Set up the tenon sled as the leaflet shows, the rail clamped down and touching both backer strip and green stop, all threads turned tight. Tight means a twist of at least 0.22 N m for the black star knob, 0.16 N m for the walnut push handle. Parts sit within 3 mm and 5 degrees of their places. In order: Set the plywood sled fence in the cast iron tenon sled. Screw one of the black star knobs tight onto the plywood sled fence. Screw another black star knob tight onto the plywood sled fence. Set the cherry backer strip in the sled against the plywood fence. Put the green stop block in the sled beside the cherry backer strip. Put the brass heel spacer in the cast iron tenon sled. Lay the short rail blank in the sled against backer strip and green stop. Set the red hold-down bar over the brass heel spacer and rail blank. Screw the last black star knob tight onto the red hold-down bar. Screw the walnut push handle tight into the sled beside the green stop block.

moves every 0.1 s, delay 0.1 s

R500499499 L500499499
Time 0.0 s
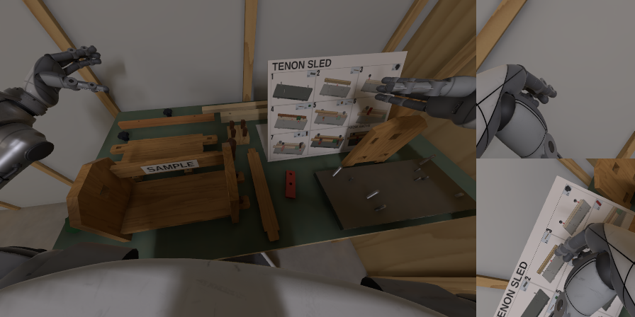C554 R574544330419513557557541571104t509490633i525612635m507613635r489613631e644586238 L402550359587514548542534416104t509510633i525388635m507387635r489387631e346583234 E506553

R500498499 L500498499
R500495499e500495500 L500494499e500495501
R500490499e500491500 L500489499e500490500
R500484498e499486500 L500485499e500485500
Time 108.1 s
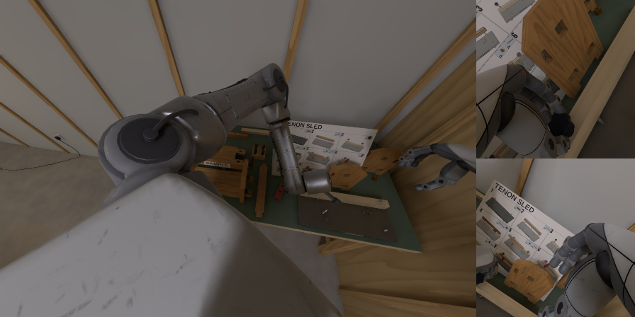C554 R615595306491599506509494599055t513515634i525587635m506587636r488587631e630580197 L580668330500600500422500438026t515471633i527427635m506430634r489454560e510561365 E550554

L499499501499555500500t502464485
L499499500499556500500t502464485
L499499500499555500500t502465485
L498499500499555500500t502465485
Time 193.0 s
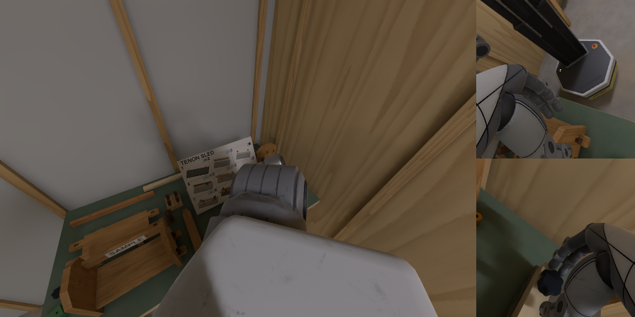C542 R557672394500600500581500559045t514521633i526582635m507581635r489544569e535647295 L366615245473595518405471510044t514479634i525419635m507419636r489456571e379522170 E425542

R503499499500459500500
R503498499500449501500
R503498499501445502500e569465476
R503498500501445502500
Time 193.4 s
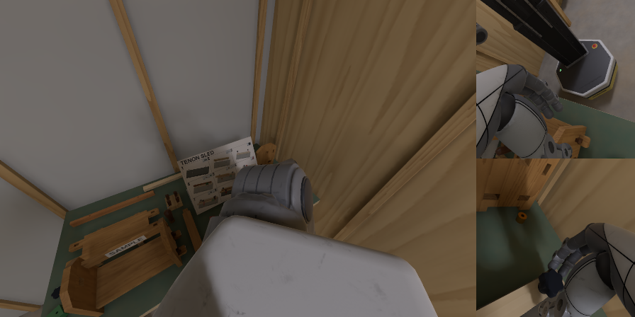C542 R557673395501600499535501594044t514521634i526580635m507581635r489544571e550641287 L366615245473595518405471510044t514479634i525419635m507419636r489456571e379522170 E425542

R503498500501446502500
R502499501500445502500
R501498501500445502500e560435528
R502498501500446502500e536452537
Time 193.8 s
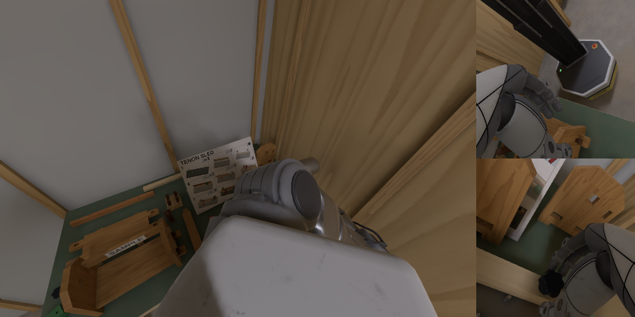C542 R557673396502600499448502585044t514521634i526580635m507581635r489544571e585613290 L365615245473595518405471510044t514479634i525419635m507419636r489456571e378522170 E425542

R501498501500446502500e518467545
R499497501500445502500e507475552
R499497501499445502500
R498497501499445502500
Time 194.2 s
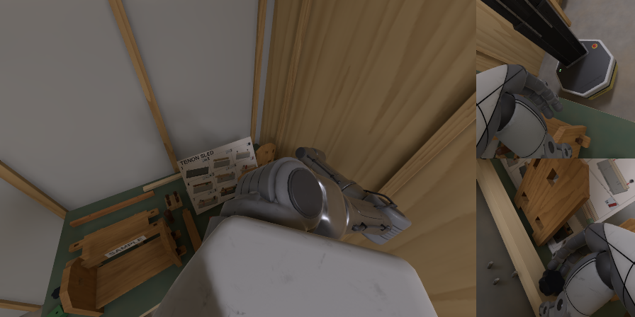C542 R557673396502600501405501532044t514521634i526580635m507581635r489544571e590604304 L365615245473595518405471510044t514479634i525419635m507419636r489456571e378522170 E425542

R498497501499445501500
R498498500499445500500
R498498500499445500500
R499498499499445500500e479484548
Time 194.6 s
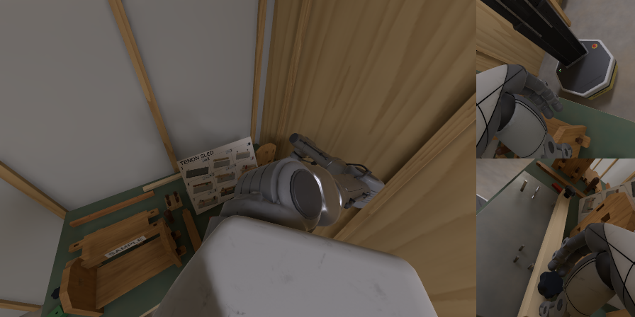C542 R556673396500600501417500445044t514521634i526580635m507581635r489544571e583596331 L365615244473595518405471510044t514479634i525419635m507419636r489456571e378522170 E425542

R499497498499445499500
R499497498499448499500
R499498498499457499500
R500499498499467499500e491491516
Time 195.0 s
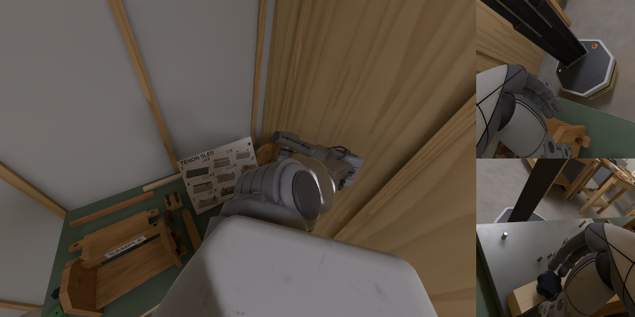C542 R556673396499600500475500403044t514521634i526580635m507581635r489544571e578591343 L365615244473595518405471510044t514479634i525419635m507419636r489456571e378522169 E425542

R500499498499476499500e495488513
R501498499500483499500t500503500i500498500m500497500
Rt501506500i500494500m500494500
R501499499500498500500t502509500i500491500m500491500
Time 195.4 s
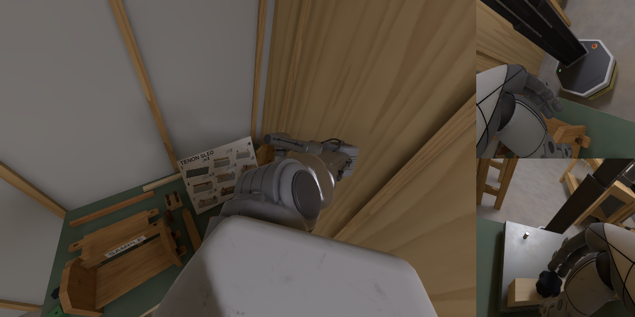C542 R556672396500600500501500400039t514523634i526578635m507578635r489544571e577587347 L365615244473595518405471510044t514479634i525419635m507419636r489456571e379522170 E425542

Rt502511500i500490500m500490500
R500499498t500501500i499500500m500500499
Rt501513496i499494498m500496498r500500499
Rt502527490i498488496m500491495r500500497
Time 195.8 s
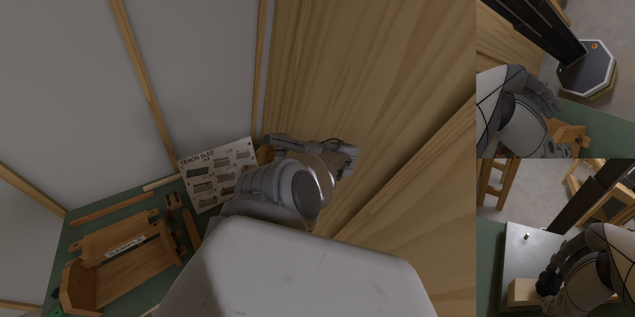C542 R556672395500600500501500400029t515528635i526574635m507572635r489544571e577587347 L365615244473595518405471510044t514479634i525419635m507419636r489456571e378522170 E425542

Rt502524492i498489497m500491497
Rt502525491i498487496m500492497r500500497
R501498498t502528489i498484495m499490496r500500497
Rt503532487i498482494m499489495r500500497
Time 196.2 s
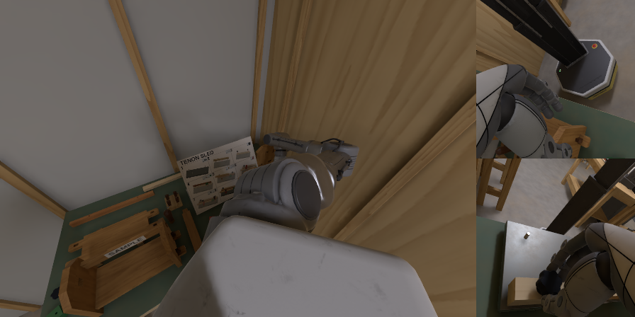C542 R555672395500600500501500400026t515530634i526574635m507570634r489544567e577587346 L365615244473595518405471510044t514479634i525419635m507419636r489456571e378522169 E425542

Rt504536484i497481493m499487494r500501497
Rt504536484r500501497
R501498498500504500500t503536484r500501497
R501498498500516500500t503536485i497480494r500501497
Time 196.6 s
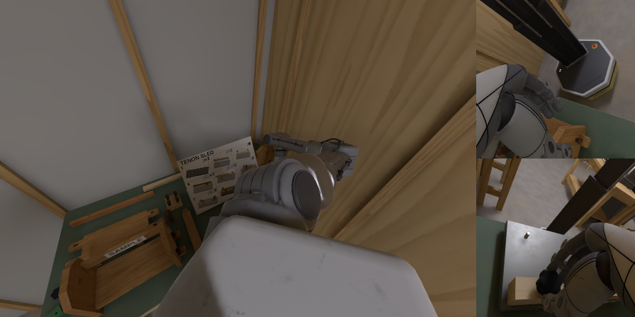C542 R556672395500600500499500400025t515531633i526574635m505569633r489545563e576587346 L365615244473595518405471510044t514479634i525419635m507419636r489456571e378522169 E425542

R501498499500530500500t503535485
R502498499500541500500t503536484r500501498
R502498499501548500500t503536484r500501499
R502498498501551500500t503536484
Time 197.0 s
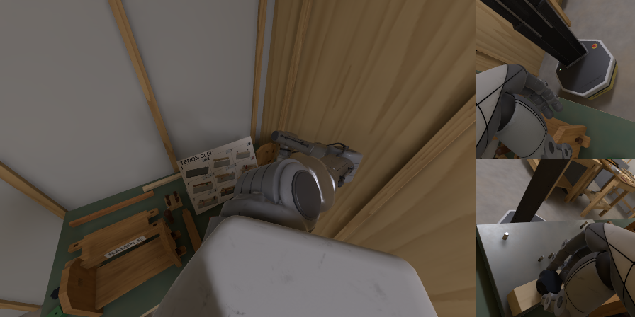C542 R556672396501600500447500415025t515531633i525574635m505569633r489546560e580590341 L365615244473595518405471510044t514479634i525419635m507419636r489456571e378522169 E425542

R503498498501552501500t503536484e519508469
R503498498501551501500t503536484m501489495
R503499497501551501500t502536484
R503499497501552501500t502536484
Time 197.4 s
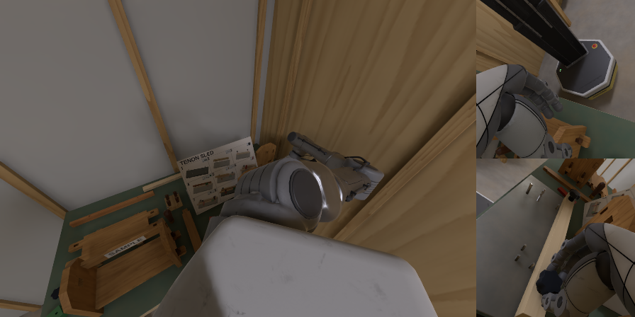C542 R556673396501600500403501474025t515530633i525574635m506569633r489546560e588594325 L365615244473595518405471510044t514479634i525419635m507419636r489456571e378522169 E425542

R503498496500552500500t502536484e513517446
R502498496501551500500t502536484e504528442
R502499496501551501500t502535484e494536441
R501499495501551501500t502535485e488536445
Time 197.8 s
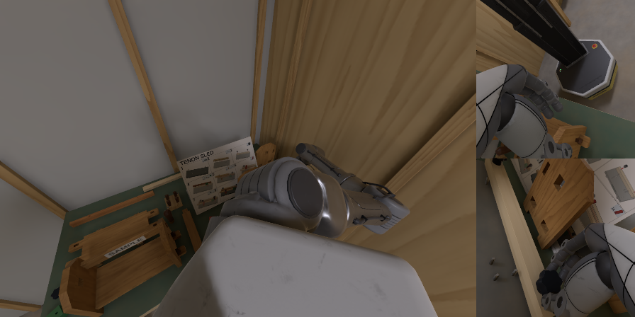C542 R557673396500600499412501547025t515531633i526574635m506569633r489546560e590604303 L365615244473595518405471510044t514479634i525419635m507419636r489456571e378522169 E425542

R501499495501551500500t502535485e481537452
R500499495501549499500t501534485i497479493
R499498495501547499500t501534485
R499498496501545500500t501534485
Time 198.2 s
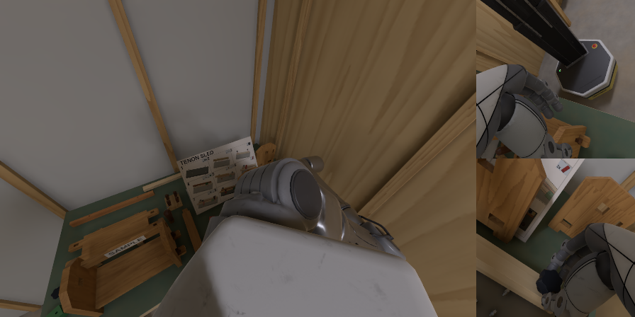C542 R558672395500600499465501594025t516531633i526575635m506570633r489546560e579620286 L365615244473595518405471510044t514479634i525419635m507419636r489456571e378522170 E425542

R499498496501542500500t501534485
R498498496500537499500t501534485
R498498497500534499500t501534485i497478493
R498498497500531499500t501534486m499487495
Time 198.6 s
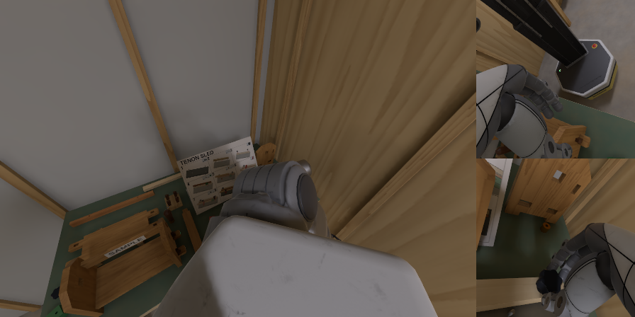C542 R558672395499600500519500598025t515531633i526575635m507570633r489546560e560635283 L365615245473595518405471510044t514479634i525419635m507419636r489456571e378522170 E425542

R498498497500527499500t501534486
R498498498500522499500t501534486
R499498498500517500500t501534486
R499498498499510500500t501534486
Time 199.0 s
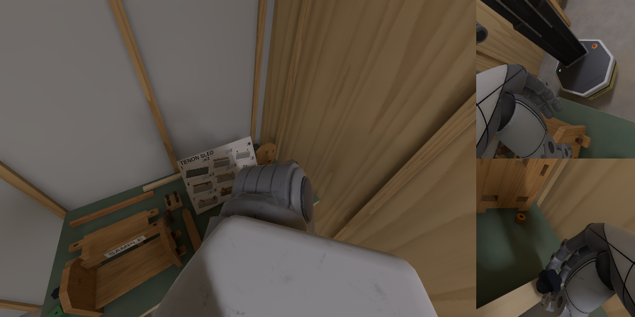C542 R558672394500600501549500587024t516532633i527575635m506570633r489546560e549642286 L365615245473595518405471510044t514479634i525419635m507419636r489456571e378522170 E425542

Rt501534486
Rt500533486m500487495
R499498499500502500500t500534486
Rt500534486
Rt500523492i497485496m500492497
Rt500506498i499497499m500498499
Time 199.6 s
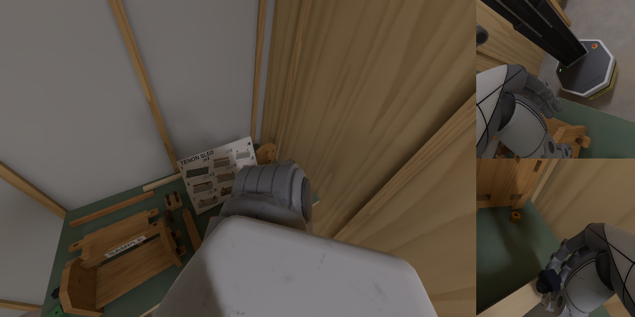C542 R558672394500600500551500586025t515531633i528575635m506570634r489546560e548642286 L365615245473595518405471510044t514479634i525419635m507419636r489456571e378522170 E425542

Rt500499500i500501500m500501500
hold
Ri499500500
Rt500499500i499500500m500500499
R500499499t500497500i500503500m500503500
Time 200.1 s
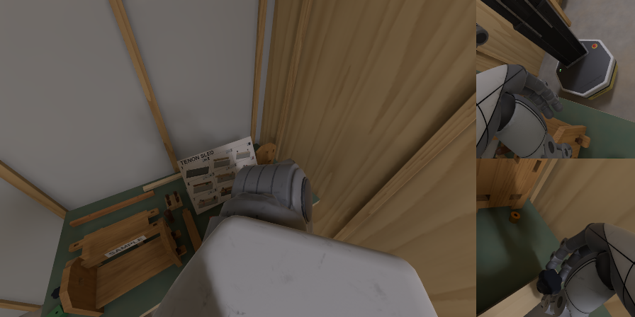C542 R558672394500600500552500586029t515529634i528577635m506572634r489546560e548642287 L365615245473595518405471510044t514479634i525419635m507419636r489456571e378522170 E425542

Rt498491500i499507500m500508501r500498504
Ri498508500m501510501r500497507
Ri498503500m501507501r500498508
Ri499499500m501502501r500499506
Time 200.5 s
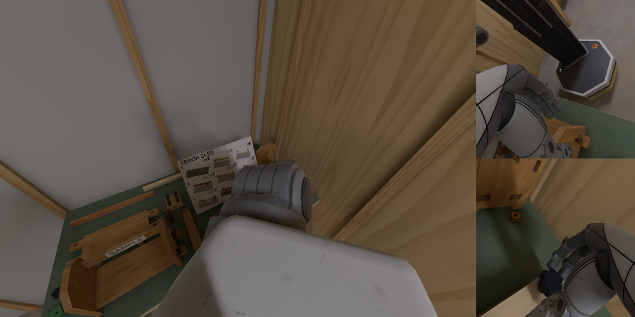C542 R557672395500600500552500585045t514521634i526584635m507581635r489544565e548642287 L366615245473595518405471510044t514479634i525419635m507419636r489456571e379522170 E425542

Rt500500501i500497500m500499501r500500504
Ri500497500m500498500
Rt500501500
Rr500500501
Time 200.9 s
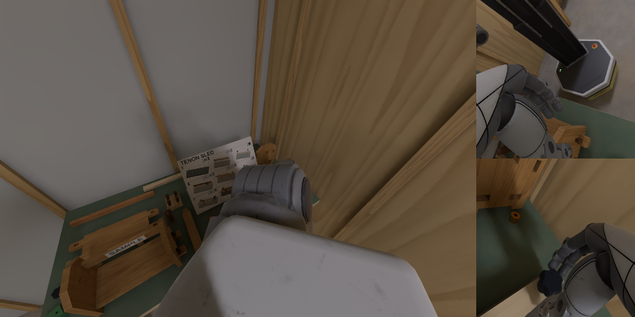C542 R557672395500600500552500585044t514521634i526581636m507581635r489543570e548642287 L366615245473595518405471510044t514479634i525419635m507419636r489456571e379522170 E425542

R501498499
R501494499
R501488499
R501478499
R500471499
